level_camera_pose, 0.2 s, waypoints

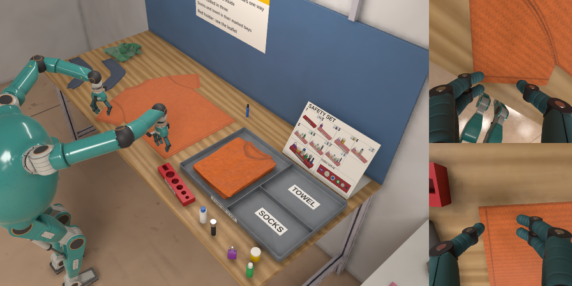R -278 1433 1537, -1 100 1, -63 -1 77, 50, tips 0 -34 146, 12 33 147, -12 33 146. L -649 1429 1821, -1 100 0, 95 1 -31, 51, tips 0 34 146, 12 -33 147, -12 -33 147. Base. Camera 1488, -1 68 74, 100 1 0
R430858634499600501437499577050t500500500i500500500m500500500 L338857705499600500595501469051t500500500i500500500m500500500 B500500500

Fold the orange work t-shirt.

R430863634499600501437499577050 L338862705499600500595501469050
